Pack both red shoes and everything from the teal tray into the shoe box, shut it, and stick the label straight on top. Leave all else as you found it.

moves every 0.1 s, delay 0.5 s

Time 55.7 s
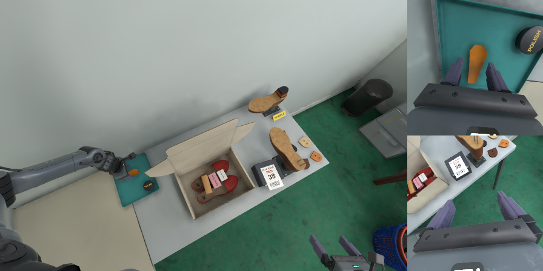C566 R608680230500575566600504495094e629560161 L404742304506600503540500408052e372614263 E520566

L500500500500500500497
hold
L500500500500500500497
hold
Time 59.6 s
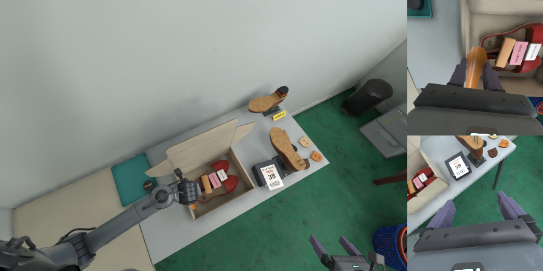C566 R608680230501575566600504495094e629559161 L489716278496600509593500536037e418650227 E520566

hold
L500501500
L500507500
L500514500
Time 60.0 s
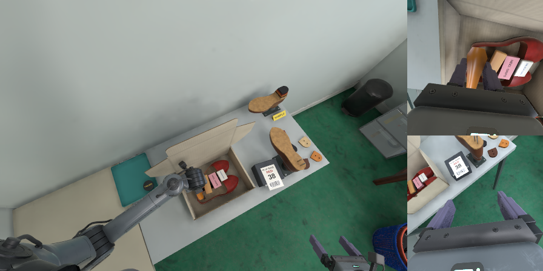C566 R607680230500575566600504495094e629559161 L491722283496600506590501543037e421651230 E520566

L500520500
L499524500
L499521500
L500515500
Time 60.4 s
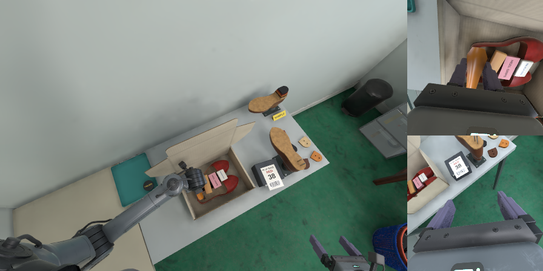C566 R608680230500575566600504495094e629559161 L491723283497600506590500543037e421651231 E520566

L501509499
L500505500500500500508
L500503500
hold
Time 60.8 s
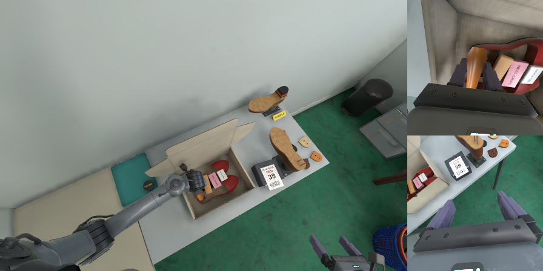C566 R608680230500575566600504495094e629559161 L491732283496600506590501543037e420651234 E520566

hold
hold
hold
L500491500
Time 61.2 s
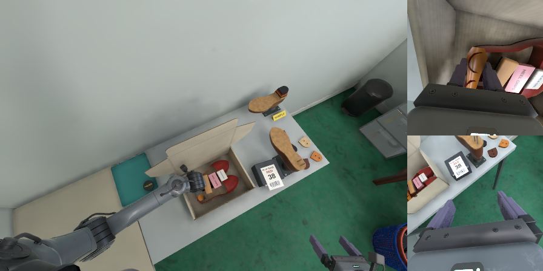C566 R607680230500575566600504495094e629559161 L491736283496600506590501543037e421650236 E520566

L501481501501500500505
L506468505504502501500
L511460509508506504504
L512462511512510505500
L507471510514514505504
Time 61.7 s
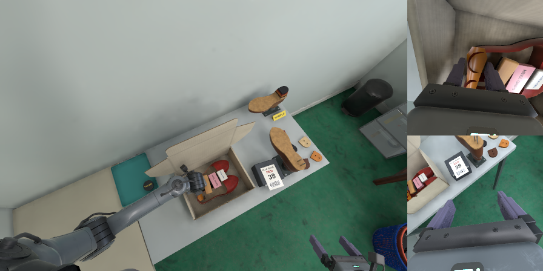C566 R608680230500575566600504495094e629559161 L491734283496600506590501543045e421651235 E520566

L495481504512518504500
L483487498509520502500
L471493490505521501500
L463498485503522501505
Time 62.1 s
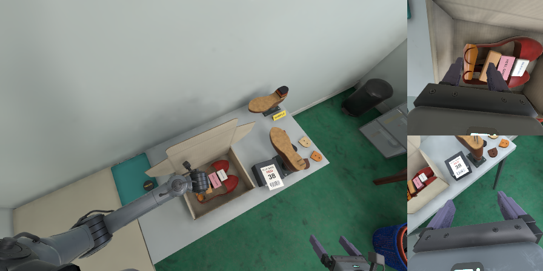C566 R608680230500575566600504495094e629559161 L496719286494598519594500535054e417649242 E520566

L458502483502522500500e451460529
L454504482501521499500e454452532
L451506481501520499500e460453525
L450507482502518499505e466459514
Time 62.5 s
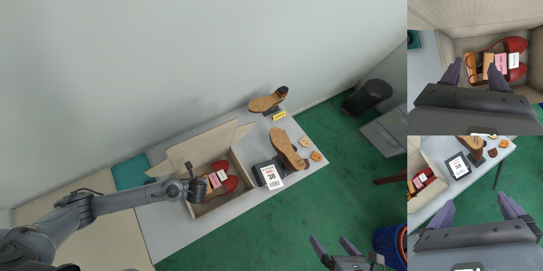C566 R608680230500575566600504495094e629559161 L489712286498594534600500505058e403641256 E520566

L450508484503516499500e471466503
L450509488506515498500e473473494
L450511495510513495500
L452511501513510493500
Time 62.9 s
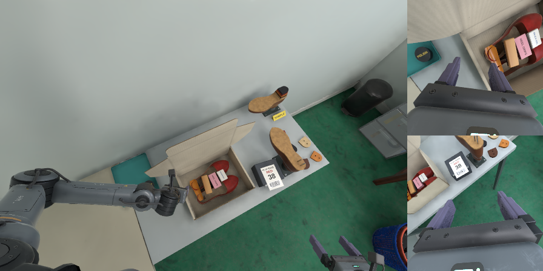C566 R607680230500575566600504495094e629560160 L469714278510593536596500473063e383622269 E520566

L458510508517505491500
L466510514519501489503
L476511519520499488500
L483513521519497489500
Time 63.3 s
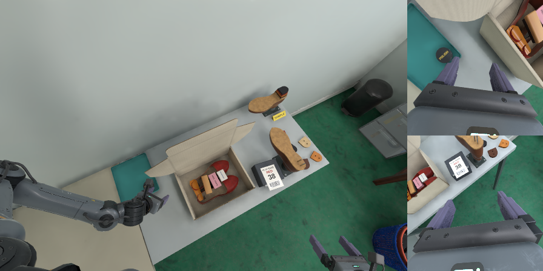C566 R607680230500575566600504495094e629560161 L446718273523589540587500452068e371609268 E520566

L491513517513497492500
L498511512507497496503
L500507508504498498500
hold
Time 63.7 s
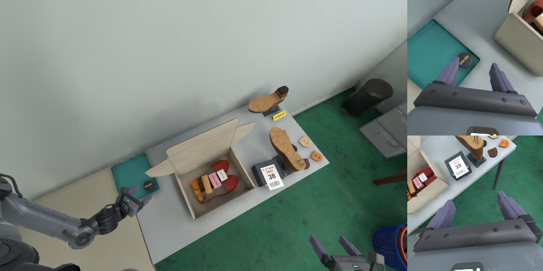C566 R607680230500575566600504495094e629559161 L430722279537570561585500448068e370613261 E520566

hold
hold
hold
hold
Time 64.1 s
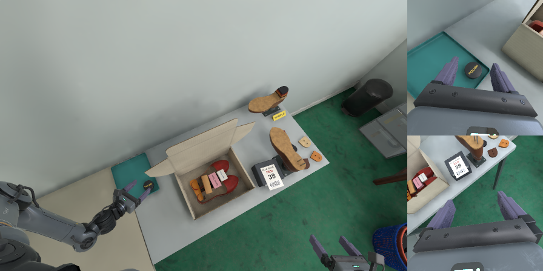C566 R608680230500575566600504495094e629560161 L428727285541557571587500450071e375622257 E520566

L502505503500500500497
L504511506
L507517509
L507521511
L505522508
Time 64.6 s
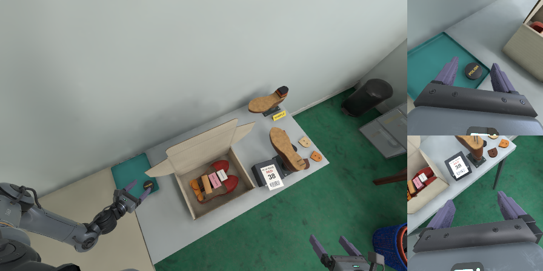C566 R608680230500575566600504495094e629560161 L428727285541557571587500451071e375622256 E520566

L502519503499500501497
L500514500
L500508501500500500497
hold
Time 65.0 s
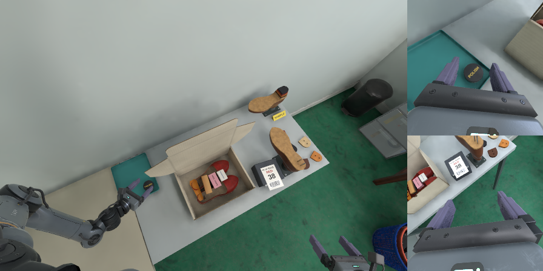C566 R608680230500575566600504495094e629560161 L430734289541557571587500451068e380627256 E520566

L500501500500500500497
Le502501503
L500500499500500500497
hold
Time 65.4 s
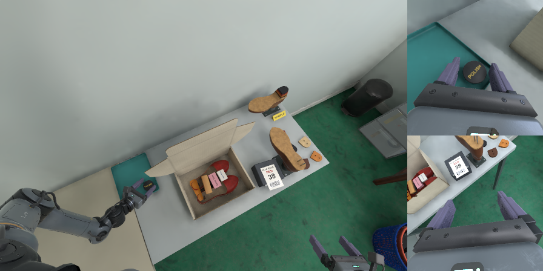C566 R607680230500575566600504495094e629560161 L431741289541557571587500450062e384631254 E520566

L500500500500500500497
hold
L500500500500500500497
hold
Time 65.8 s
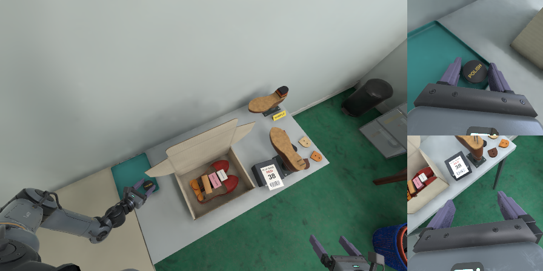C566 R608680230500575566600504495094e629559161 L431741289541557571587500450056e384631254 E520566

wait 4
L500491500
L502481500
L509470503500503500500
L521462503500506500500
L533461498500506500500
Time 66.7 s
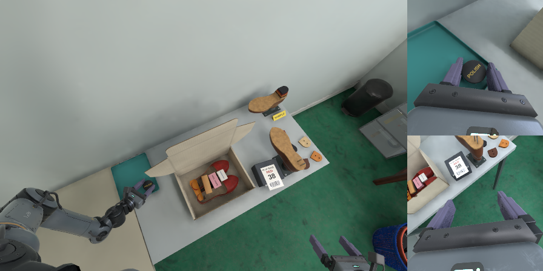C566 R608680230500575566600504495094e629559161 L431741289541557571587500450053e384631254 E520566

L542466490500506500500
L545470485500504500500e502497508
L545471484500503500500e507503507
L548476488500504500500
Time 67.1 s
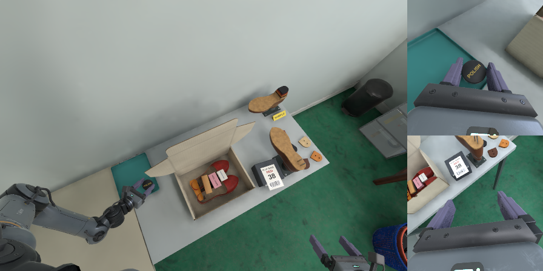C566 R607680230500575566600504495094e629559161 L434731290543558570585500448053e377623260 E520566

L552483491500505499500
L555489497500505499500
L557494502501506499500
L556497507501507499500e529514513
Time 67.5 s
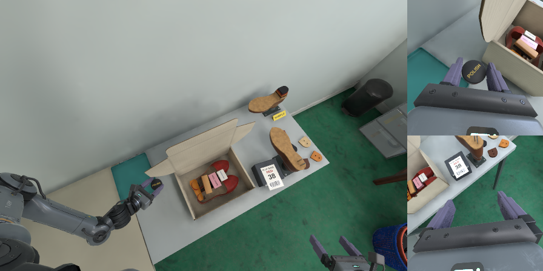C566 R608680230500575566600504495094e629559161 L452715285547558566581500442053e377620264 E520566

L555498510500507499500
L554499514500507500500
L554501516500506500500
L553504518500505500500
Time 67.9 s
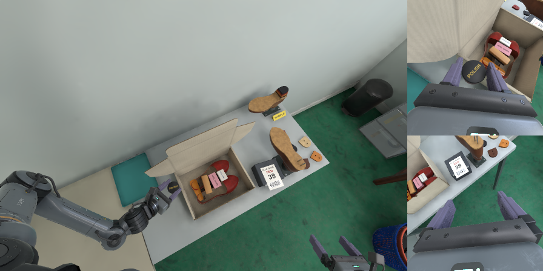C566 R607680230500575566600504495094e629559161 L476708282552558563577500436053e387627266 E520566

L548508518499505500500
L532511513499504500500
L515512508
L504508502
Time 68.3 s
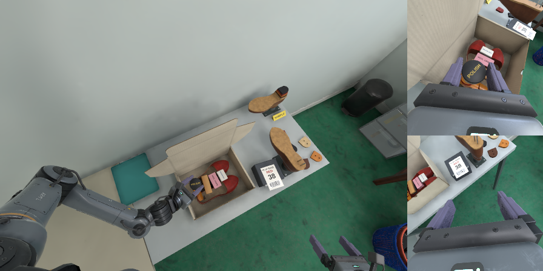C566 R607680230500575566600504495094e629559161 L501708286559557557570500428053e401632272 E520566

hold
L500500500
hold
L500501500
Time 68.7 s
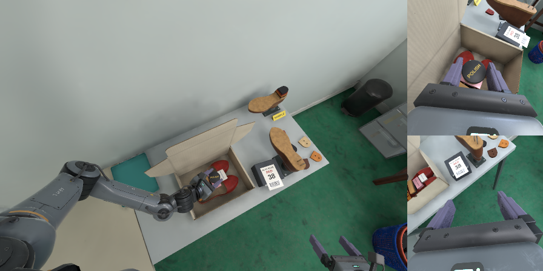C566 R608680230500575566600504495094e629560161 L518711293562557554565500424053e410634274 E520566

L499507500
L499515500
L500521499
L501523499
L500520500
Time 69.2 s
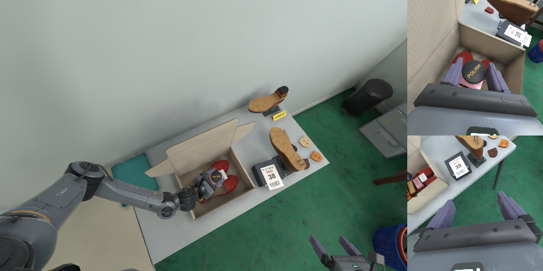C566 R608680230500575566600504495094e629559161 L519713293562557553565500424053e412635274 E520566

L499515500
L499509500
L501505500500500500508
L501503500
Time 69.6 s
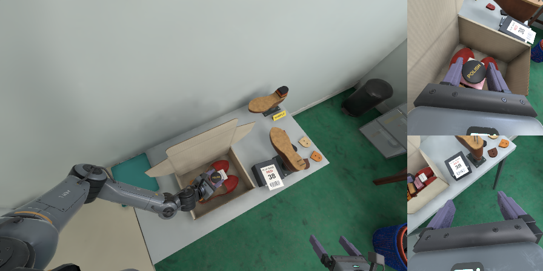C566 R608680230500575566600504495094e629559161 L519721293562557553565500424053e416638271 E520566

L500501500
hold
hold
hold
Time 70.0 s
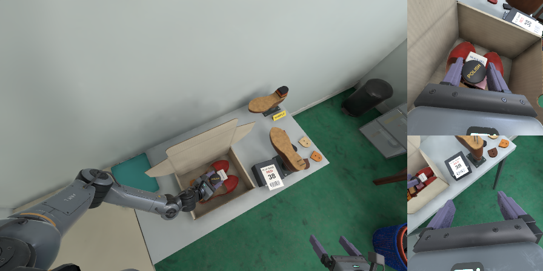C566 R607680230500575566600504495094e629559161 L519727293562557553565500424053e418639269 E520566

R496498506498503505500 L500492500e498495507
R492495514496507511500 L500482499500500501500e493492510
R487491524493512516500 L499469497500501501500
R481488529490515521495 L498460490499502502500
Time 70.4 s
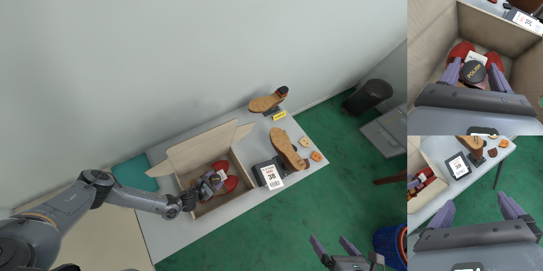C566 R608680230500575566600504495094e629559161 L519727293562557553565500424061e418640269 E520566

R479486533490516523500 L496456485497504503500
R479484535489516523493 L495458481496506504500
R477483537489517522500 L495469484497505504500
R476482538489517522500 L496481489498503502500
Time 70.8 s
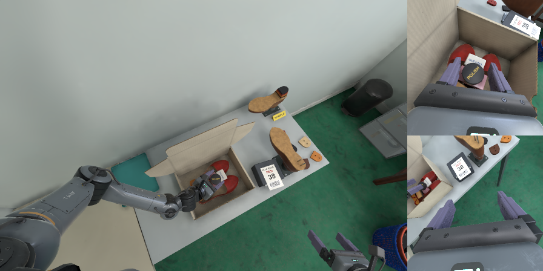C566 R604678236495579562597519484094e629558161 L519719292562558553565500424061e415636273 E520566

R476480538489517522500 L499491495
R476479539489517522496 L500498499500501500500
R476479540489516523500 L500500500
R475479540489516523500
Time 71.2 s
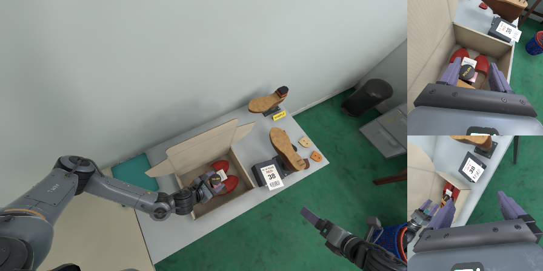C566 R595671252481583552578545456087e630567160 L517702285562564546559500420061e405629278 E520566

R476479539489516523500
R477479539489516522500
R478479538489516522500
R478479538489516523500
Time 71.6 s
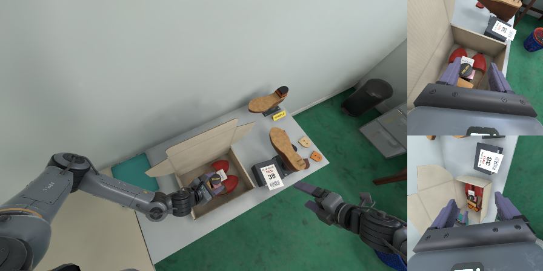C566 R585663268467582547549557435083e628588163 L516700284562564544558500419061e404628279 E520566

R479479537489516522500
R482480535490516521500
R487486525492512516500
R492492515495507510500
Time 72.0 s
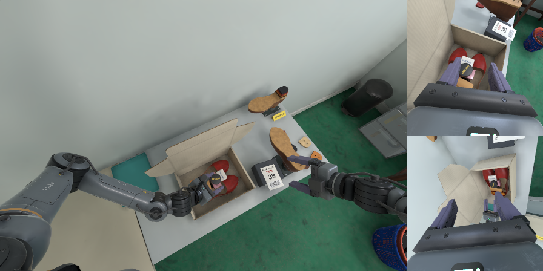C566 R575653286450574545510556418083e623606181 L516700284562564544558500419061e404628279 E520566

R496496507
R499498502500501501500
hold
hold
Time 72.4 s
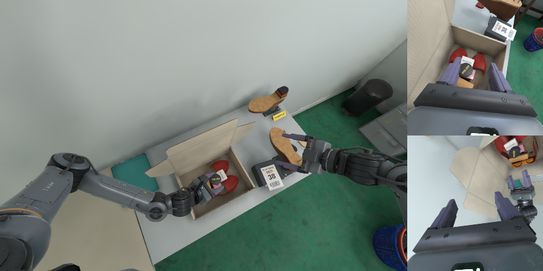C566 R567644302438563547473539412083e618614197 L516700284562564545558500419061e404628279 E520566

hold
B500496506
B499489516
R501500500 B499482527
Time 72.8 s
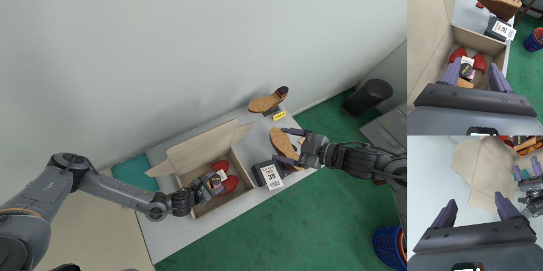C566 R565642305436560548467535412083e616615200 L516700284562564544558500419061e404628279 E520566

B499475537
B499468547
B499463555
B499458562
B499454568
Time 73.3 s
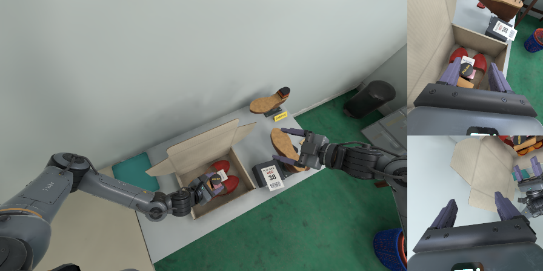C566 R565642305436560548467535412083e617616201 L516700284562564544558500419061e404628277 E520566

B499451573
B500450575
B500449576
B500449576
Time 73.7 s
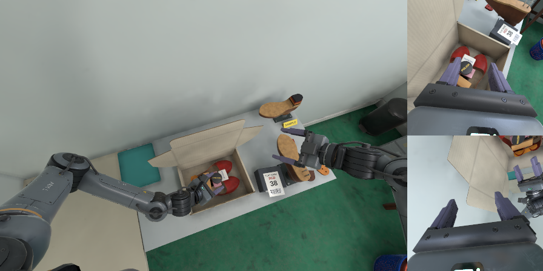C566 R565642305436560548467535412083e618615202 L516700284562564544558500419061e404628276 E520566

B500451573
B500454569
B499457564
B499462558
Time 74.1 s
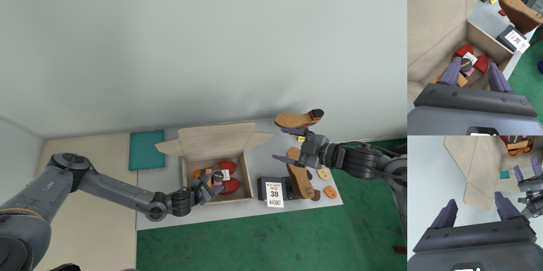C566 R565642305436560548467535412083e618615203 L516700284562564544558500419061e404628275 E520566

B499467550
B499473540
B499480530
B500487520
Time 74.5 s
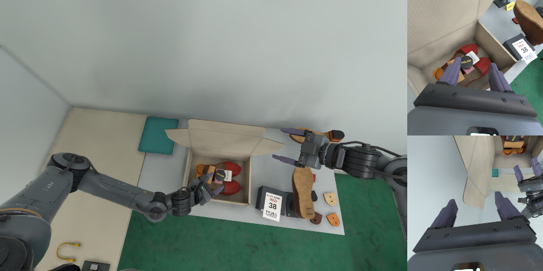C566 R565642305436560548467535412083e618615202 L516700284562564544558500419061e404628276 E520566

B500494509
hold
hold
hold
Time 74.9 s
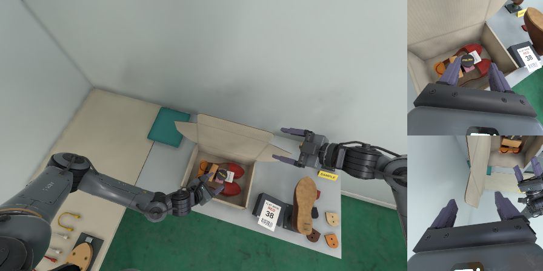C566 R565642305436560548467535412083e617615201 L516700284562564544558500419061e404628278 E520566

hold
R493507504
R485516509
R477522512501500500500
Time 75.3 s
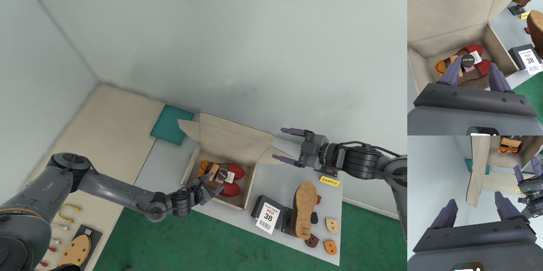C566 R565642305436560548467535412083e616615200 L516700284562564544558500419061e404628279 E520566

R476523513502500499460
R480520511502500499460
R486513507501500499460
R493506503
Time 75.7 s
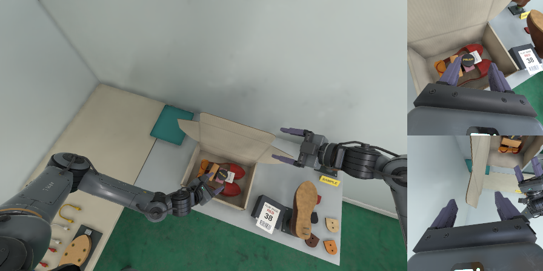C566 R563645306436560548467535412083e614617202 L516700284562564544558500419061e404628279 E520566

R499502501500501500460
R500500500500500500460
R500500499500500500460
R500499500500500500460
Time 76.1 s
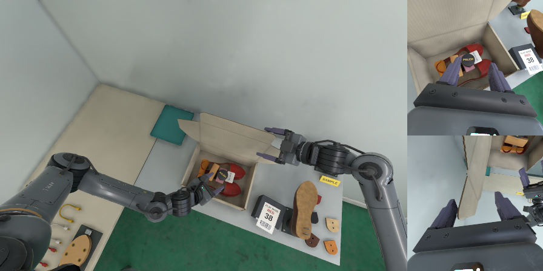C566 R554654311437560549468537413079e609622206 L516700284562564544558500419061e404628279 E520566

R500500500500500500460
R500500500500500500471
hold
hold
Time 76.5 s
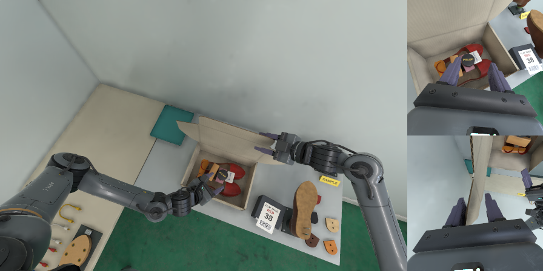C566 R553655312437560549467537413043e608623206 L516700284562564544558500419061e404628279 E520566

hold
hold
hold
hold
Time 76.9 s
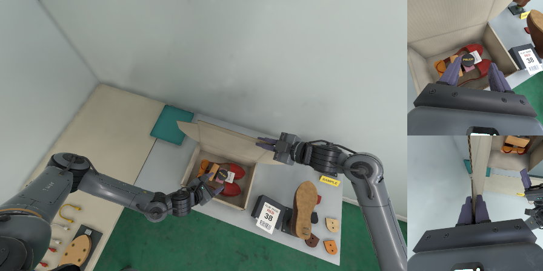C566 R553655311437560549467536413007e608623206 L516700284562564544558500419061e404628279 E520566

hold
R501498501
R501497502
hold
R501499501
hold
R501499500503501500500
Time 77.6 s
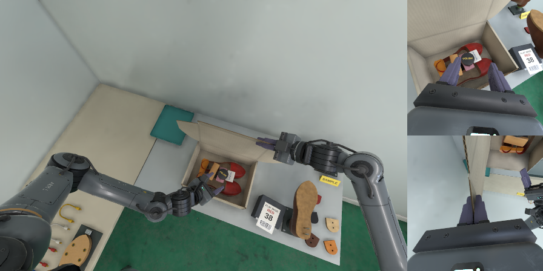C566 R553655312437560549467536413006e608622206 L516700284562564544558500419061e404628279 E520566

R499500496507500498500
R497502492512500496500
R496505489517501494500
R495506487522501493500
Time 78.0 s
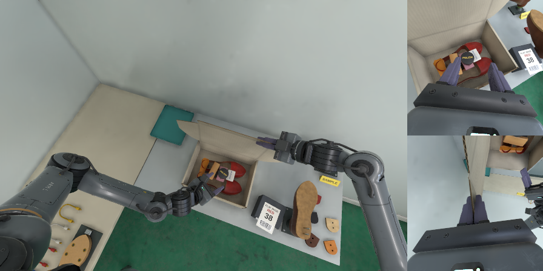C566 R553654312437560549467536413006e608622206 L516700284562564544558500419061e404628279 E520566

R495505487524500492500
R495505488526500491500
R496507488529501490500
R496508488532501489500
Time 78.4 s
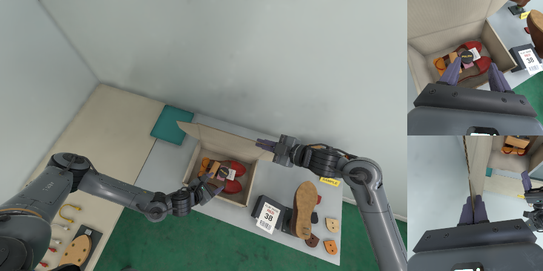C566 R552655309439557555469547417006e609625197 L516700284562564544558500419061e404628279 E520566

R496509489535501488500
R497510490536500488500
R497511492536500487500
R498511493535501488500
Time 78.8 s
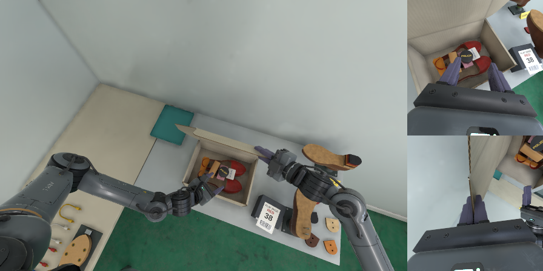C566 R549658304445542573478577440006e605629178 L516700284562564544558500419061e404628279 E520566

R498511495533501488500
R498510496530501489500
R499508499525501491500
R499507500521501492500
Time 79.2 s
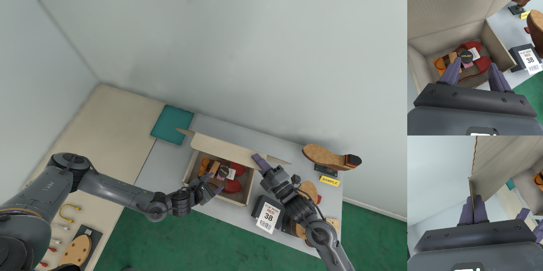C566 R548662298450510586495599486006e597634167 L516700284562564544558500419061e404628279 E520566

R499505500515501494500
R499503501509501496500
R499502501504501498500
hold
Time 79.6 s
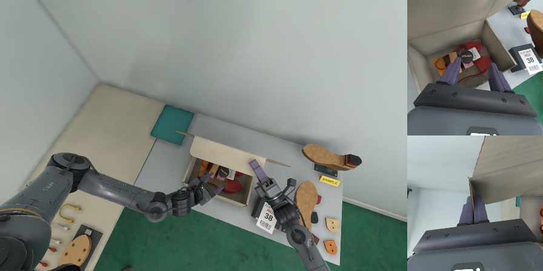C566 R547667296449477583512593534006e591639172 L516700284562564544558500419061e404628279 E520566

hold
R500499502496500501540
R500497503492500503540
R500495503488501504540
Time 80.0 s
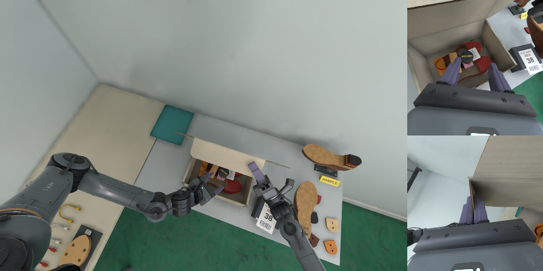C566 R547668296447465577519584551006e589641177 L516700284562564544558500419061e404628279 E520566

R501493503484501505540
R502492505480500507500
R504491507476500509516
R505489509472500510500
